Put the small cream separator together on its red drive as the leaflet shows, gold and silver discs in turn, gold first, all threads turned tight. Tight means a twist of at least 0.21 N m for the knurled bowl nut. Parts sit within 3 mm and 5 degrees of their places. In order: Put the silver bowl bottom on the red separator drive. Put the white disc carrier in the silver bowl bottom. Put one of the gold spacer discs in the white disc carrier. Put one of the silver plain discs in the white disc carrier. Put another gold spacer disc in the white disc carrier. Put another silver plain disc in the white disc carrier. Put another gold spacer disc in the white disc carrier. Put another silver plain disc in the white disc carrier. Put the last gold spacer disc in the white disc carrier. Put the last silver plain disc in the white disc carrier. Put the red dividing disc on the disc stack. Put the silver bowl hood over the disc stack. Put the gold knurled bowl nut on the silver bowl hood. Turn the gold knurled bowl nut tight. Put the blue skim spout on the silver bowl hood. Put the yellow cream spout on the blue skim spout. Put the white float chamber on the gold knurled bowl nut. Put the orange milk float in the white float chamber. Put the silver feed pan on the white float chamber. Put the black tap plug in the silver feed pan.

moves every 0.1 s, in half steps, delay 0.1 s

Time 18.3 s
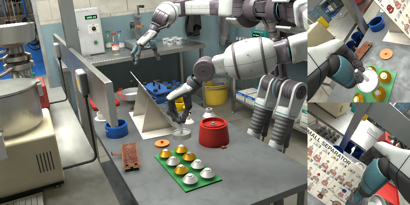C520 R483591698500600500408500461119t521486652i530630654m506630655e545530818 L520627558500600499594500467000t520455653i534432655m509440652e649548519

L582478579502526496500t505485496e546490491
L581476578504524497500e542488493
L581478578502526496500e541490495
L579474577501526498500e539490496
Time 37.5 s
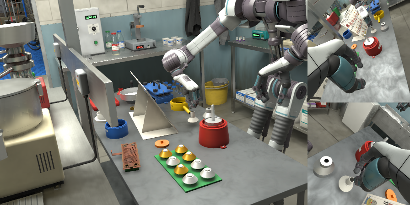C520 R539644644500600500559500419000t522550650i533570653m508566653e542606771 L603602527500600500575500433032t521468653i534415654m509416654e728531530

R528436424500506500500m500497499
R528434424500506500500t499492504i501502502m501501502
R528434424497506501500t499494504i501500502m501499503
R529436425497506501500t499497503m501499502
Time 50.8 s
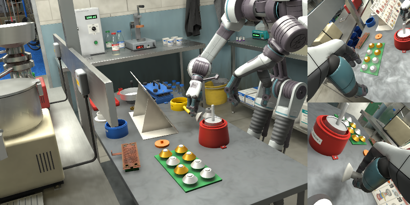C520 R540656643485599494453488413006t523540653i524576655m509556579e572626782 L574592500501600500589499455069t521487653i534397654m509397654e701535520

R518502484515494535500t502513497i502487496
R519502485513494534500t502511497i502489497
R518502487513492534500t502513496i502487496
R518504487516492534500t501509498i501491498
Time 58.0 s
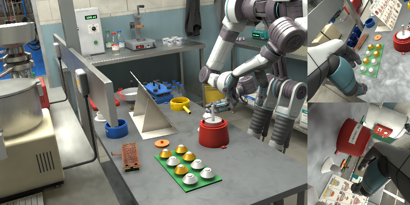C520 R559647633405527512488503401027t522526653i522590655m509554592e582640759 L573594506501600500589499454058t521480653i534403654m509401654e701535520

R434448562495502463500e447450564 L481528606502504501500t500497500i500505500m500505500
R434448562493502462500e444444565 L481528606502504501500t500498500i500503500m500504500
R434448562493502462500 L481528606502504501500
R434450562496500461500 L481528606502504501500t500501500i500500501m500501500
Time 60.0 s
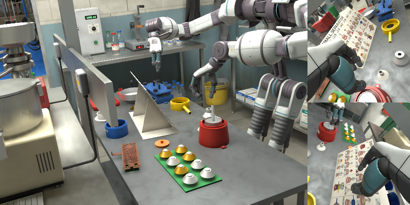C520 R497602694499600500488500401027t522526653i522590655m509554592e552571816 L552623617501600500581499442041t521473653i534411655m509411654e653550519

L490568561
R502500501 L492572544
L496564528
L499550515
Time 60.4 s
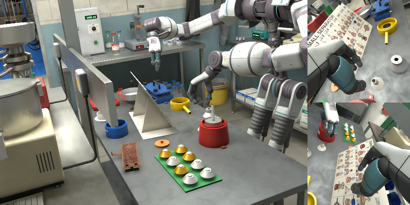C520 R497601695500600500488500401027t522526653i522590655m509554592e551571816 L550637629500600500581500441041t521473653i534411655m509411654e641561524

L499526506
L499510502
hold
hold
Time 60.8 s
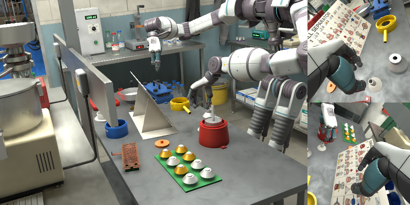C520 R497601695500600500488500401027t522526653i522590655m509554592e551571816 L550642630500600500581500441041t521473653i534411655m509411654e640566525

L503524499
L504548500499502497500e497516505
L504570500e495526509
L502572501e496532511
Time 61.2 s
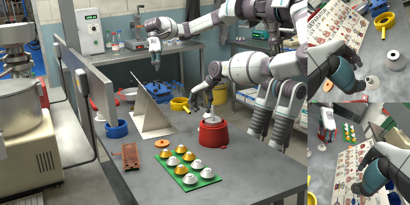C520 R497601695500600500488500401027t522526653i522590655m509554592e551571816 L551649630501600500580499440041t521473653i534411655m509411654e640568526

L504570500e501534512
L500554500
L500538500
L502530501
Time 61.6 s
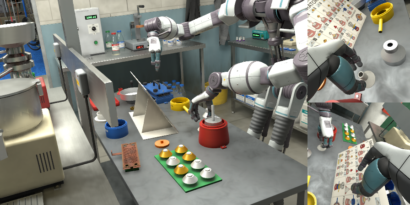C520 R497601695500600500488500401027t522526653i522590655m509554592e551571816 L551662630501600500580499440041t521473653i534411655m509411654e639574528

L500516500
hold
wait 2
Lt500497500i500503500m500503500
Lt500496500i500505500m500504500
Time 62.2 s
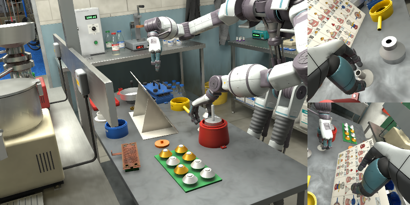C520 R497601695500600500488500401027t522526653i522590655m509554592e551571816 L551665631501600500580499440041t521473653i534411655m509411654e639576529

Lt500496500i500505500m500504500
Lt500496500i500505500m500504500
Lt500497500i500505500m500504500
Lt500497500i500505500m500504500
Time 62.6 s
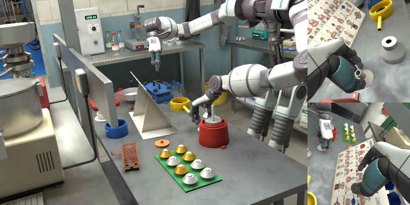C520 R497601695500600500488500401027t522526653i522590655m509554592e551571816 L551665631501600500580499440031t522468653i534417655m509416654e639576529

Lt500497500i500505500m500504500
Lt500496500i500505500m500504500
Li500505500m500504500
Lt500496500i500505500m500504500
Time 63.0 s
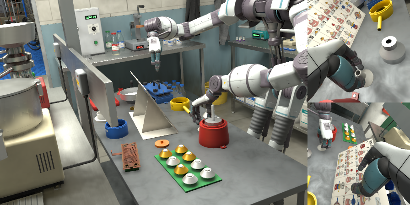C520 R497601695500600500488500401027t522526653i522590655m509554592e551571816 L551665631501600500580499440021t522464653i534424655m509421654e639576529

Lt500496500i500505500m500504500
Lt500496500i500503500m500504500
Lt500501500i500500499m500504500
Li500500499m500504500
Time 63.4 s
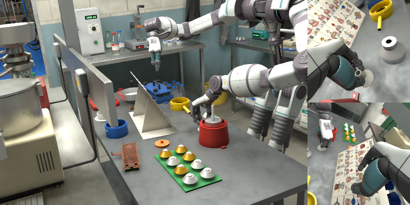C520 R497601695500600500488500401027t522526653i522590655m509554592e551571816 L551665631501600500580499440015t521462653i534427655m509426654e639576529

Lm500505500
Lm500505500
L500498500t500494499i499501500m500500499
L500478500t500491498i499503499m500500498
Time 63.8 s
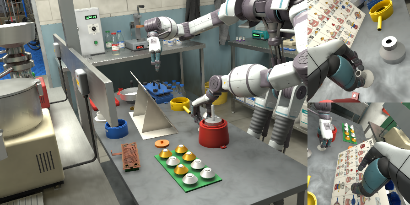C520 R497601695500600500488500401027t522526653i522590655m509554592e551571816 L551665630501600500580499440015t522464653i534427654m509431655e639576529

L501454498i499502499m500500499
L500432496t501492498i499504499m500502499
L502422492t501492498i499505499m500504499
L504416484t501491498i499506498m500505498e508446481
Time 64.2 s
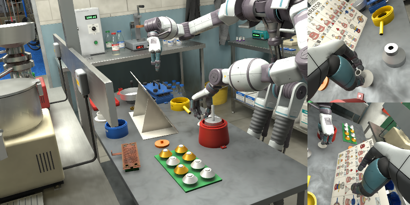C520 R497601695500600500488500401027t522526653i522590655m509554592e551571816 L551655630500600500580500440013t521460653i533426655m509429654e640572527

L505416473t501490498
L507414463500504500500t501488497i499507498m499505498
L510414453501506498500t502487497
R501500498 L511412442501506498500i499507498
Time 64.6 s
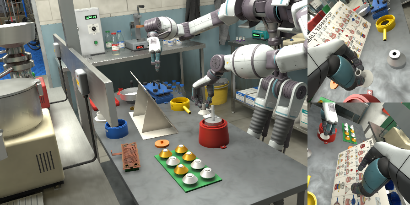C520 R497602695500600500488500401027t522526653i522590655m509554592e551571816 L552637624500600500579500439011t521460653i534427655m509430654e644561523

L513412434498506499500t502487496i499509497m500506497
L515414431498506499500e561436481
L515416431501506498500e562442486
L514430428501506498500e565456490
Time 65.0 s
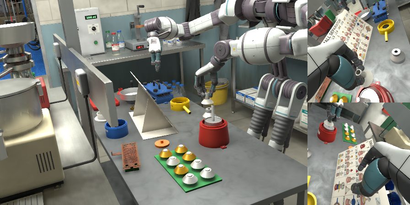C520 R497602694500600500488500401027t522526653i522590655m509554592e551571816 L555618610500600499577499436010t521460653i534427655m509430654e656548518

L512448427e560470494
L511488442e542488498
L507516463500502500500
L502522483
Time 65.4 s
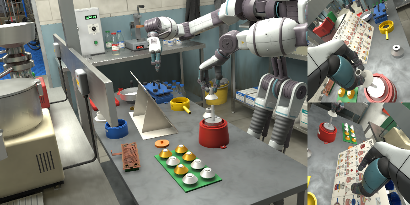C520 R498601694500600500488500401027t522526653i522590655m509554592e551571816 L558611597500600500575499434010t521460653i534427655m509430654e669541516

hold
L497500501498500499500
Lt501492498i498507498m500503499
hold
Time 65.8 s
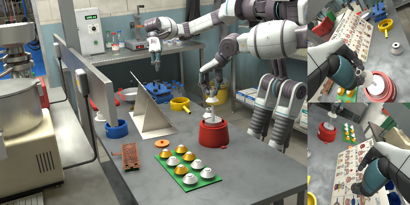C520 R497601695500600500488500401027t522526653i522590655m509554592e551571816 L558613596501600499574499433010t521460653i534427655m509430654e670542517

L501502498
L502516496507500499500t501491498
L503532495512500500500
L503552495510500499500
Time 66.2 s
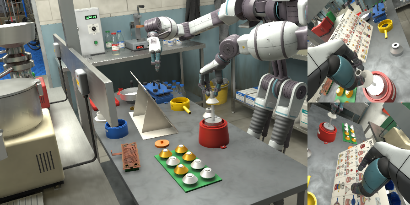C520 R497602695500600500488500401027t522526653i522590655m509554592e551571816 L558615596501600502575501433011t521460653i534427655m509430654e670542517

L501564498504500500500
L500570500
L500568500t502490497e490518501
L500558500t502488497
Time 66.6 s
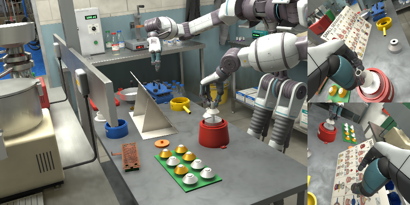C520 R497602694500600500488500401027t522526653i522590655m509554592e551571816 L558628595501600506574503433011t521461653i534427655m509430654e670547517

L500544500t502487496i498508497m500504498
L502532501t502486496i498509497m500505498
L500522500t501491498i499507498m500503499
L500512500
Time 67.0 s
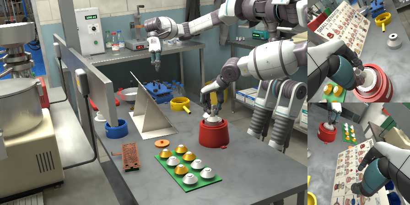C520 R497601694500600500488500401027t522526653i522590655m509554592e551571816 L559637595501600506574503433011t521460653i534427655m509430654e668550517

hold
Lt502489497
Lt502488496i498508497m499504498
Lt501490498i498506498m499503499
Lt500497499i499502499m500501499
L501502498500498500500t500501500i501500500m501500500
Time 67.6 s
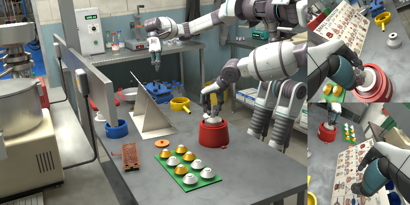C520 R497602695500600500488500401027t522526653i522590655m509554592e551571816 L559638596501600506574503433011t521460653i534427655m508430654e668551517

Lt500501500i500499500m501499500
L501500498500500500500t500501500i500499500m500499500
Lt500501500m500498500
L500494500t500503500i500497500m500496500
L500476500t500507500i500492499m500490500
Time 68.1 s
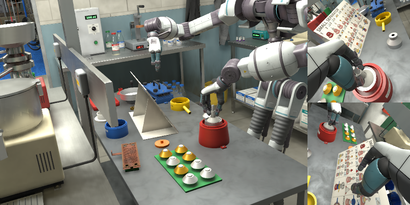C520 R497602694500600500488500401027t522526653i522590655m509554592e551571816 L559638595501600505575503434015t521462653i534425655m509428654e668551517

L500456500t500509500i499489499m500486500
L500440500t500510500i499489500m500486501
L496434500t501510500i500490500m500488500
L479448489500496500500t501511500i500490500m500490500e495478497
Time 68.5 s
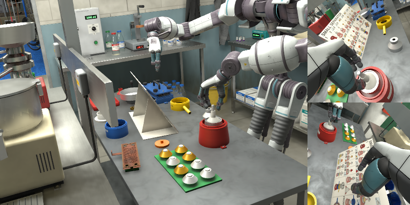C520 R497601694500600500488500401027t522526653i522590655m509554592e551571816 L559628595501600505575503434039t521473653i533413654m509413654e670548517

L459474475500492500500t500511500i500490500m500490500
L437510461498486499500t500512500i500489500m500489500
R498500499 L422538451496482498500t500507500
L417554448496482500500t500503500
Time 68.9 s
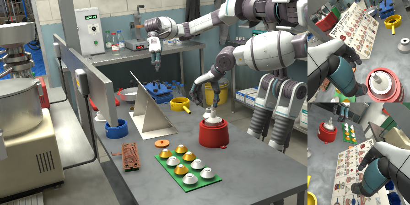C520 R497601695500600500488500401027t522526653i522590655m509554592e551571816 L549625589501600505579502439066t521486653i534400654m509400654e666546517

L416556450496482503500t500499500e442520510
L418556451496482503500t500499500e441518511
L419554449496482503500e440520513
L420554450496482500500
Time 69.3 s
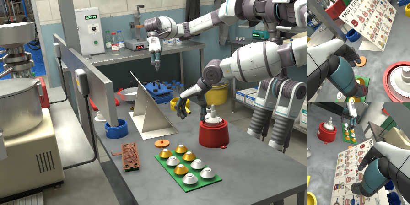C520 R497601694500600500488500401027t522526653i522590655m509554592e551571816 L531637579501600503587501450069t521487653i534397654m509397654e654550519

L425550454495482502500
L440540463496486503500
L460530474496490503500
L478514486
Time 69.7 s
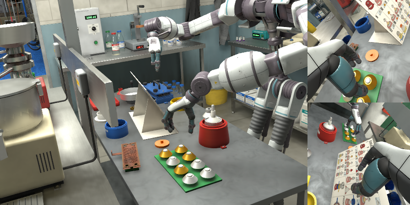C520 R497602694500600500488500401027t522526653i522590655m509554592e551571816 L517646570501600501592500460069t521487653i534397654m509397654e643556522

hold
hold
hold
L504520502
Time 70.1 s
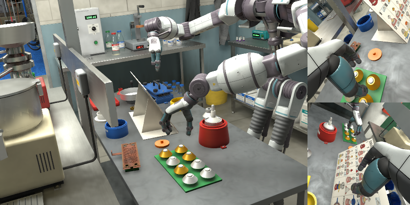C520 R497601695500600500488500401027t522526653i522590655m509554592e551571816 L516647569500600500592500461069t521487653i534397654m509397654e641557523

L507538504
L508556507e493518505
L504558505500502500500
L505560503
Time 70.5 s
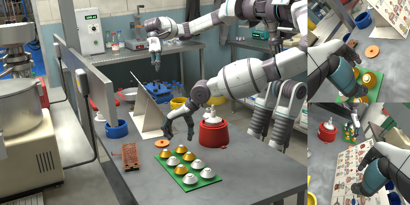C520 R497601694500600500488500401027t522526653i522590655m509554592e551571816 L517656570500600500592500461069t521487653i534397654m509397654e640559523

L503556499
L500546500
L499538502
L500528500
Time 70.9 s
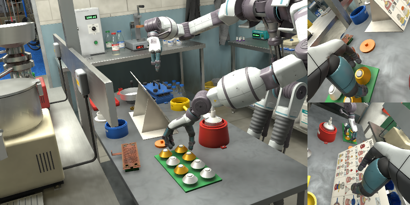C520 R497601694500600500488500401027t522526653i522590655m509554592e551571816 L517667570500600500592500460069t521487653i534397654m509397654e638565525

L500522500
L500514500
hold
hold
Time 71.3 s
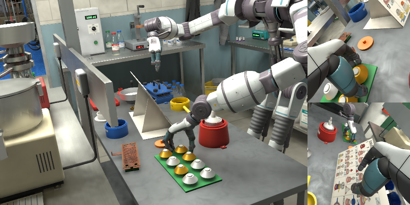C520 R497601695500600500488500401027t522526653i522590655m509554592e551571816 L517671570500600500592500460069t521487653i534397654m509397654e638567526

L501498498500498500500t500498500i500502500m500501500
Lt500495500i500505500m500505500
Lt500495500m500508500
Lt500495500i500505500m500505500
L500500500500502500500t500496500i500505500m500505500
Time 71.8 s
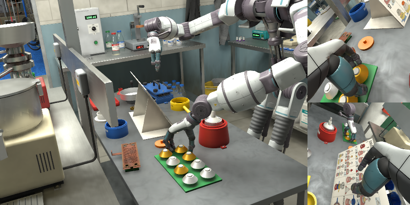C520 R497601695500600500488500401027t522526653i522590655m509554592e551571816 L517670570500600500592500461061t521483653i534401654m509402654e638567526

Lt500496500m500504500
Lt500501500i500499500m500499500
Lt500498500i499500500m500499500
hold
Lt500497500i500502500m500502500
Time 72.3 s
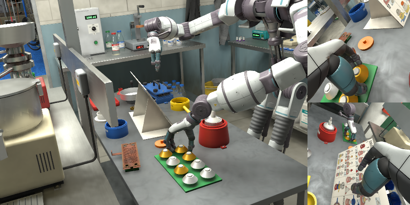C520 R497601695500600500488500401027t522526653i522590655m509554592e551571816 L517670570500600500592500460056t521481653i533404654m509404654e638567526

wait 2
L500478500t500497500i500502500e500484496
L502456501
L504436502
L512436507
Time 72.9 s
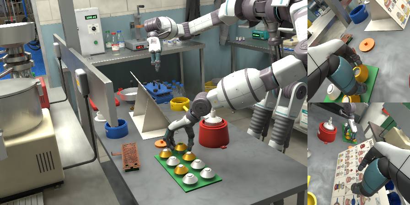C520 R497601694500600500488500401027t522526653i522590655m509554592e551571816 L517666570500600500592500460055t521480653i534405654m509405654e638564525

L527428517500506500500
L546428528498512499500e537460482
L558428536501514498500
L563430539501516498500
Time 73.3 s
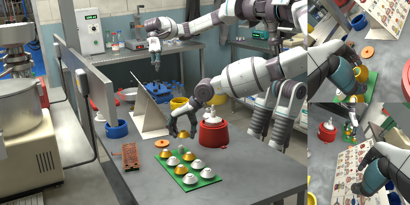C520 R497602694500600500488500401027t522526653i522590655m509554592e551571816 L523651573500600499590500457055t521480653i534405654m509405654e645558522

L565432540501516498500
L565430540501516498500
L563430539501514498500
L563430539501514498500e541466491
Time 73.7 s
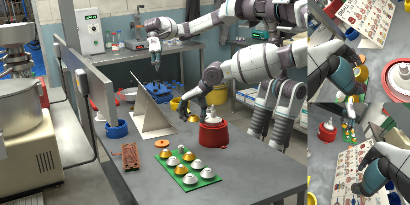C520 R497601695500600500488500401027t522526653i522590655m509554592e551571816 L536636581500600499585500447055t521480653i534405654m509405654e655551519

L562430541501516498500e541466492
L562432541501516498500e540470494
L563450539501514498500
L561478538502512496500
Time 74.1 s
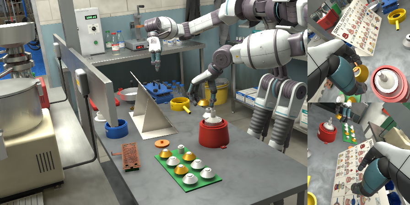C520 R497601695500600500488500401027t522526653i522590655m509554592e551571816 L549621589499600499579500438055t521480653i534405654m509405654e665544517

L545510527
L525538516501504498500
L511550508
L503548504
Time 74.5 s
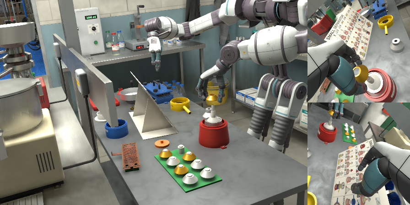C520 R498601695500600500488500401027t522526653i522590655m509554592e551571816 L559622595500600499575499434055t521480653i534405654m509405654e670545517

L498548499
L500552500e490512501
L500546500
L500538500
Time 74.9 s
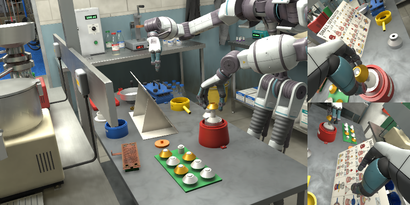C520 R497601695500600500488500401027t522526653i522590655m509554592e551571816 L559633596500600499575499434055t521480653i534405654m509405654e668548517

L502522501
L501508498
hold
hold
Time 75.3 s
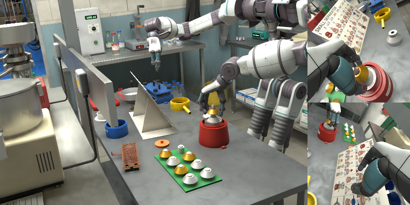C520 R497601694500600500488500401027t522526653i522590655m509554592e551571816 L559638596500600499575499434055t521480653i534405654m509405654e667550517

L499502502
L497506501
L498510499
L500514500
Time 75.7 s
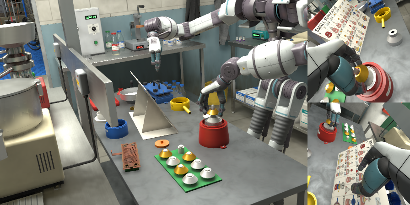C520 R497601695500600500488500401027t522526653i522590655m509554592e551571816 L559638595500600499575499434055t521480653i534405654m509405654e667550518

L502518501
L502520501
L500520500
L497518501
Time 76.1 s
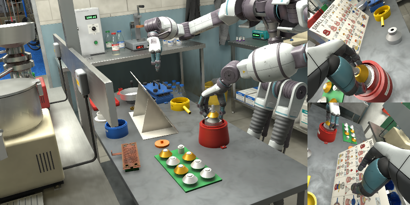C520 R497601695500600500488500401027t522526653i522590655m509554592e551571816 L559642596500600499575499434055t521480653i534405654m509405654e667551518

L499512502
hold
hold
L501502498
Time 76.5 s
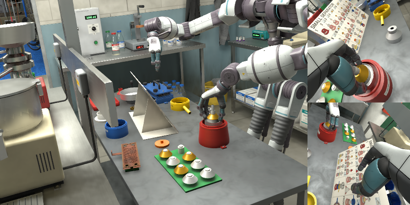C520 R497601695500600500488500401027t522526653i522590655m509554592e551571816 L559644596500600499575499434055t521480653i534405654m509405654e666552518

hold
Lt501498500
Lt500499500i500501500
L500500500500498500500t500501500i500499500m500499500
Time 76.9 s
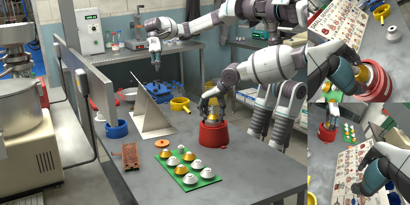C520 R497601695500600500488500401027t522526653i522590655m509554592e551571816 L559644596500600499575500434055t522481653i534405654m509405654e666552518

hold
L500496500t500501500m500498500
L500478500498502499500t500501500i500498500m500498500
L500456500t500503500i500496500m500496500
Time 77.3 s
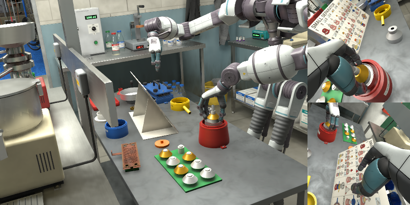C520 R497601694500600500488500401027t522526653i522590655m509554592e551571816 L559644596500600499575500434057t521482654i534404654m509404654e667552518

L499430502t500505500i500494500m500494500
L498416499e513464493
L495412488501498498500
L489426474501496498500
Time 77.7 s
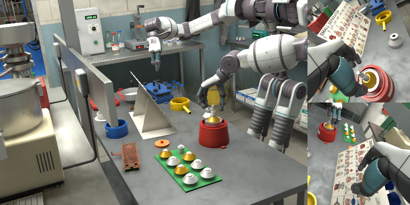C520 R497601695500600500488500401027t522526653i522590655m509554592e551571816 L559628595500600499575499434067t521486654i534398654m509398654e668548517

L476470448502492501500
L464516424502488501500
L458542409501486498500
L457542408500486500500
